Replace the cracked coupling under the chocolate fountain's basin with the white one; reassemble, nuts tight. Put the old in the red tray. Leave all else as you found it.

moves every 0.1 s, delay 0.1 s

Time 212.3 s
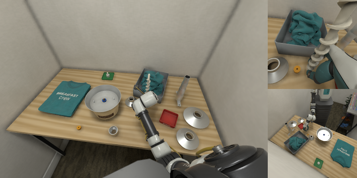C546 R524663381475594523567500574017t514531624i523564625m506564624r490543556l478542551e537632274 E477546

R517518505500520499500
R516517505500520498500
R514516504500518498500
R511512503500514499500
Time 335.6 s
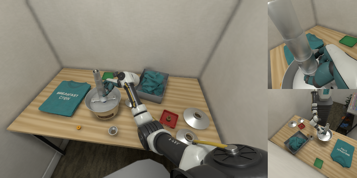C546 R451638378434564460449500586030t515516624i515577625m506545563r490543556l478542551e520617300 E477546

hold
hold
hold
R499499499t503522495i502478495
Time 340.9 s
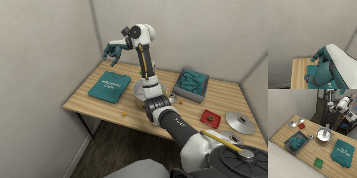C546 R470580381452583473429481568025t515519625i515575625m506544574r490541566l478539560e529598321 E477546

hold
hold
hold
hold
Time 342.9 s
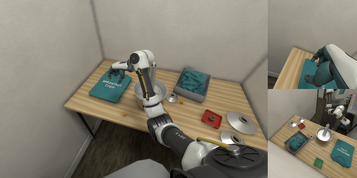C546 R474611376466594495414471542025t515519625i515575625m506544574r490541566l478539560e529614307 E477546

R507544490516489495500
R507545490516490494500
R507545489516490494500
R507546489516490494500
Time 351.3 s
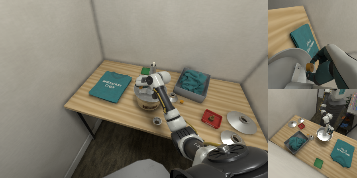C546 R513642396501587550402490518013t514527624i515565625m506545563r490543556l478542551e555622296 E477546

R500517498
R499517499
R499512499
hold
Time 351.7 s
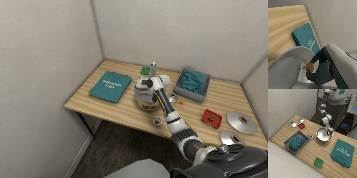C546 R514648396500586551402489518013t514527624i515565625m506545563r490543556l478542551e554623294 E477546

hold
R500499499t501508499i501491498
Rt501507499i501492498
Rt501508498i501491497
R499499500499509500500t502511497i502488496
R497499500496526501500t502513497i502485496
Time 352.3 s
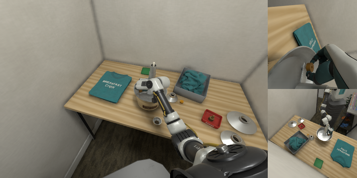C546 R514650396500586551402489518012t514528624i515566625m506545563r490543556l478542551e554623294 E477546

R496498501494539502500t502515496i503482495
R496498501494546504500t502517495i503481494
R497499502495548504500
R497499502495550505500t503518495
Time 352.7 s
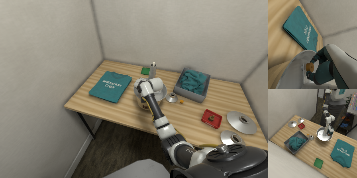C546 R513650397518590540421489560012t513529624i516565625m506545563r490543556l478542551e541627290 E477546

R498499503496551506500
R499499503498552507500
R499499502499553507500
R500499502500552507500
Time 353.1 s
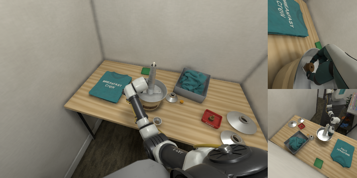C546 R514650397530594514488489599012t513528624i516565625m506545563r490543556l478542551e521622293 E477546

R500499502502552508500
R500499501503553507500
R501499501504550505500t504514496i501487496
R500499501501536499500t502505499i500495499
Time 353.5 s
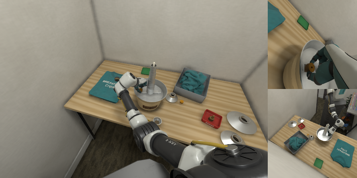C546 R513650397523597496557489581012t512528624i516564625m506545563r490543556l478542551e512611304 E477546

R499499500498517493500t501499500i500501500
R498499499496492492500t501497500i501503500
R498499498496471494500t501496500i500504500
R499499496497458494500i500503500
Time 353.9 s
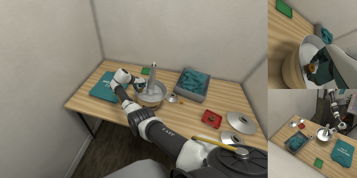C546 R514650397530595491566486574016t512525624i516566625m506545563r490543556l478542551e511609305 E477546

R499498495498452493500
R499499495498450492500m500500501r500500501
R499499496499448492500t502499500i500501500m500499505r500497503l500499501
R500499496501448492500i499502500m500500506r500498506l500498503
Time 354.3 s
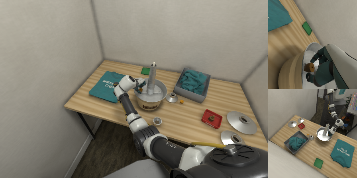C546 R513650397538592511504486599019t512523624i516569625m506545563r490543556l478542551e519622291 E477546

R501499495503449492500m500500506r500499504l500498505
R501499495504451493500t501500500m500500506r500500503l501499503
R502499496505454495500m500500502r500500502l501499505
R502499496505456496500t501504500i500496500m500499504r500499505l501499505
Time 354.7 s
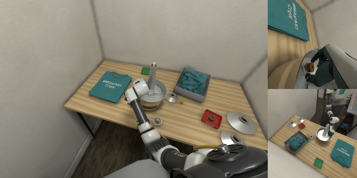C546 R513650397530587540439486578020t514522624i515571625m507544571r490541561l478540555e534628285 E477546

R502499497505458496500
R503499497505459497500r500500503
R503499498504466498500t500503500i500496500
R502498498502481500500t500501500i500499500
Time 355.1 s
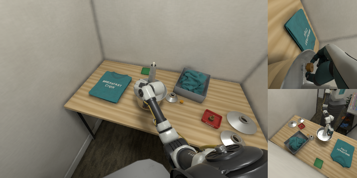C546 R513650396510582556408486537015t515525624i515568625m507543574r490540566l479539560e549627287 E477546

R499499499499501501500t501507498i501492498m500501498r500500498l500500498
R497499500496521502500t501514496i502485495m500500497r500500497
R495499501494534502500t502517495i503482494m500500497l501500497
R495498501494541503500m500500497r500500497l501501497
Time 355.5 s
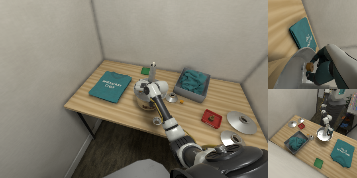C546 R513650396507582557406486532012t514528623i515566625m507544572r490540564l479539558e550627287 E477546

R496498501495543504500t504518495i503483495m500500497r500500497
R497498502495545505500m500500497l501500498
R497498502496547505500i502484495m500500497r500500497l500500498
R498498503497549506500
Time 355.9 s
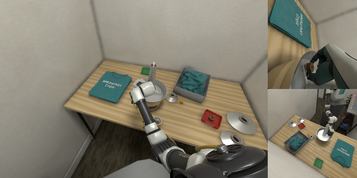C546 R513650397530587538440486579011t514528624i516565625m507543569r490540561l479540555e531628285 E477546

R498498503498550507500m500500497r500501497l500500498
R498498503499551508500
R499498503501552507500t505518495m500500497r500501498l500501498
R500498503503552507500
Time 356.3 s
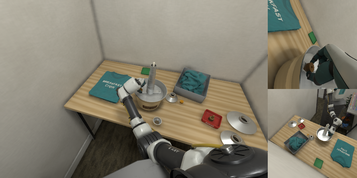C546 R513650397538592511504486599011t513528624i516565624m507544565r490541558l479540553e518621293 E477546

R500498502504550506500
R500498501504543505500t504512497i501490497m500501499
R500497501503529503500t501503499i500498499m500500501
R500498500501511501500t500498500i500501500l500499501
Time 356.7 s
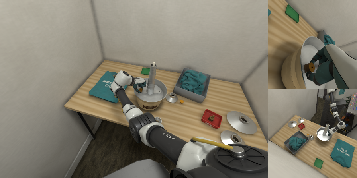C546 R513650397530595492565486574012t513528624i516565624m507544563r490541557l478541552e510607307 E477546

R499498499499486498500t501497500i501503500
R498498498497467496500
R498499496496456494500i500501500
R499498495497451493500
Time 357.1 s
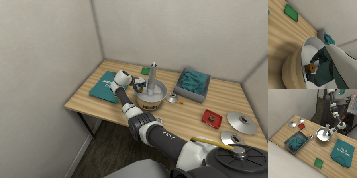C546 R513650397532595494557486581016t513524624i516567624m507544565r490541557l478540553e511610304 E477546

R500499495499449492500
R500498495500448492500t500499500r500500501
R500499495502448492500t501498500i500502500m500500505r500498503l500500503
R501498496503449492500i500503501m500500506r500499506
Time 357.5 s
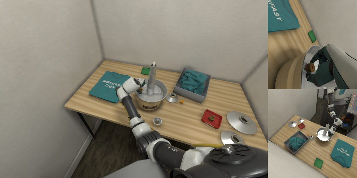C546 R513650397538590520481486597017t513524624i516567624m507544565r491541558l478540553e523625288 E477546

R502499496504452493500m500500506l500500503
R502498496505454495500t501500501m500500504l500500503
R502499496505456496500t501504501i500496500m499500504r500500504l501499504
R502499497505458497500
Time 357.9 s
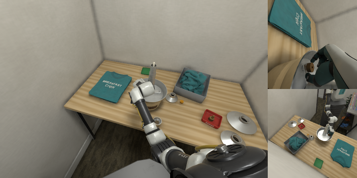C546 R513650397526586544429486569020t514522624i516570625m507543571r490540563l478540556e535628285 E477546

R503499497505460497500t500505500i499495500
R503499498504471499500i500498499
R501498499501486500500t501510498i501491498m500500499r499501498l500501499
R498499500498507501500t501517495i502484495m500500497r500500497l501500497
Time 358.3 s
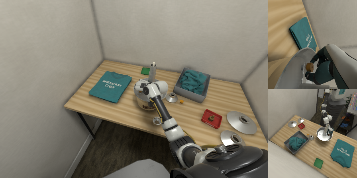C546 R513650396503581559404486524014t515526625i515567626m506543574r491540566l479539560e553626288 E477546

R496499500495526502500t502519494i503481494
R495498500494537502500t502519494i503481494m500500497r500500497l501500497
R496498501494541503500t504519494m500500497r500500497
R496498501495543504500m500500497l500500498
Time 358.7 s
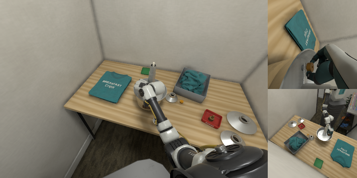C546 R513650397519585550417486554011t513528624i516565625m506543570r490540562l479539556e539628285 E477546

R497498502496546505500t505520494m500500497r500500497l500500498
R497498502496548506500
R497498502497550507500m500500497r500501497l500501498
R497498503498551507500
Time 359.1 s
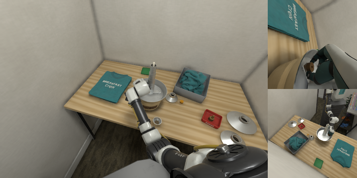C546 R513650397536590526467486593011t514528624i516565625m506543567r491540559l479539554e522625288 E477546

R498498503500552507500t505520494m500500497l500501498
R499498503502552507500t506520494m500501498r499501498
R500498503503550507500
R500498502504549506500
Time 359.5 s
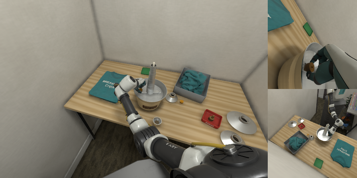C546 R513650397536593503528486595011t513528624i516564625m506544564r490541557l479540552e514617297 E477546

R500497501504539504500t507520494i502483495m500501499r500502499l500501499
R499497501502521502500
hold
Rt508519494i502484495
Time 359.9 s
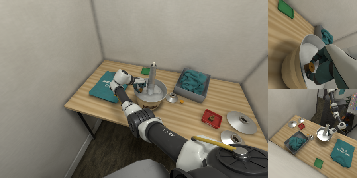C546 R514650397528595490571486569012t513528624i516565625m506545563r490542556l478541551e509605309 E477546

R499498500t508518495i502486496
Rt505513497i501490497
R499498501501503500500t501504499i501496499
R500498501t499499500i500501500
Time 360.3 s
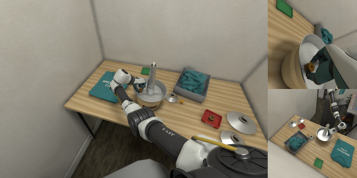C546 R514650397528595490572486568012t514528624i515565625m506545563r490543556l478542551e509604309 E477546

R499498500499488499500t500497500i501503500
R498498499497470497500t500496500i500505500
R499499496497457494500t502496500i500505500m500499505r500498504l500499504
R499498495498451493500t502497500m500499506r500499504l500499503
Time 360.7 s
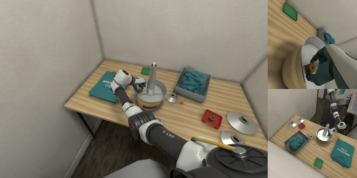C546 R513650397531595493559487579018t513524624i516568625m506545563r490543556l478542551e511609305 E477546

R500498494498449492500t502499500m500500506r500498507l501498506
R500497495500449492500m500500506l500499503
R500499496502449492500m500500505r500500504l500500503
R501499496503449492500m500500502r500500502l500500502
